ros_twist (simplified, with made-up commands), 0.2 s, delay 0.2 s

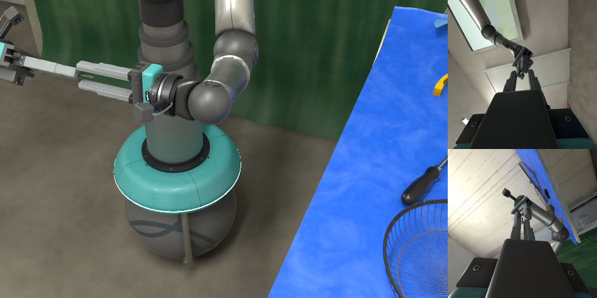R 420 42 208, -1 100 0, -66 -1 -75, 6. L 419 67 208, 0 -100 0, 16 1 -99, 24. Camera 1119 605 823, -68 -28 -68, -36 93 -2

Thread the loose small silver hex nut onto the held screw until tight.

right_twist: {linear: {x: 0.000, y: 0.000, z: 0.000}, angular: {x: 0.00, y: 0.00, z: 0.00}}
right_gripper: {position: 0.000}
left_twist: {linear: {x: -0.002, y: 0.047, z: 0.000}, angular: {x: 0.02, y: 0.10, z: 0.00}}
left_gripper: {position: 0.024}
